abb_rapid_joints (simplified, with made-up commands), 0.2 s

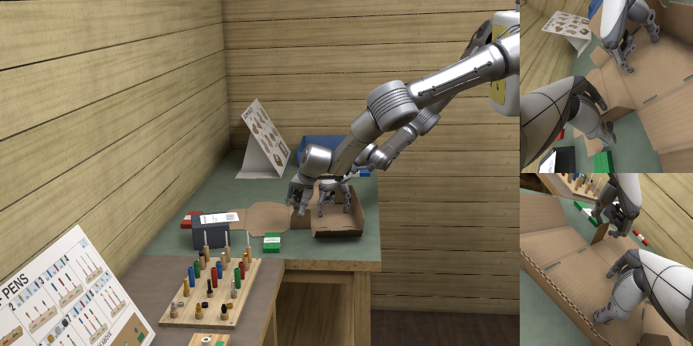R joints 32 28 -65 92 12 -55 53, 608 -55 18, 1 0 -100, 92 39 1, 49, tips 11 6 134, 16 94 136, 7 47 80, -11 44 71. L joints 67 34 -102 77 55 -16 7, 713 72 53, 24 12 -96, -32 95 4, 14, tips 16 -29 122, 18 -72 124, 7 -47 80, -11 -44 71. Torso joints 914. Base. Camera 500 1900 720, 17 -95 -27, -99 -16 -5
T_ROB_R: MoveAbsJ [32.5,28.0,-65.0,91.7,11.5,-54.6,53.0], v10, fine, tool0;
T_ROB_R: g_MoveTo 48.8;
T_ROB_R: Set_thumb [11.2,5.8,134.2];
T_ROB_R: Set_index [15.9,94.2,136.1];
T_ROB_R: Set_middle [6.9,47.3,80.1];
T_ROB_R: Set_ring [-10.6,43.6,71.5];
T_ROB_L: MoveAbsJ [67.3,33.8,-102.2,77.2,55.5,-16.4,6.7], v10, fine, tool0;
T_ROB_L: g_MoveTo 13.9;
T_ROB_L: Set_thumb [16.2,-29.4,122.5];
T_ROB_L: Set_index [18.0,-71.8,123.8];
T_ROB_L: Set_middle [6.7,-47.1,80.5];
T_ROB_L: Set_ring [-10.7,-43.7,71.4];
Set_torso [913.5];
Set_base [0.0,0.0,0.0];

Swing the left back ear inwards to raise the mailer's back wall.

T_ROB_R: MoveAbsJ [32.2,27.4,-65.3,90.1,11.4,-53.7,52.9], v40, fine, tool0;
T_ROB_R: g_MoveTo 43.1;
T_ROB_R: Set_thumb [11.2,12.8,134.1];
T_ROB_R: Set_index [16.9,91.2,136.2];
T_ROB_R: Set_middle [6.9,47.3,79.1];
T_ROB_R: Set_ring [-10.6,43.6,70.5];
T_ROB_L: MoveAbsJ [66.6,32.6,-102.6,74.9,56.2,-15.4,5.7], v50, fine, tool0;
T_ROB_L: g_MoveTo 7.1;
T_ROB_L: Set_thumb [17.2,-34.4,122.5];
T_ROB_L: Set_index [18.1,-66.8,123.8];
T_ROB_L: Set_middle [6.4,-47.2,80.9];
T_ROB_L: Set_ring [-10.6,-43.1,70.7];
Set_base [0.0,0.1,0.0];
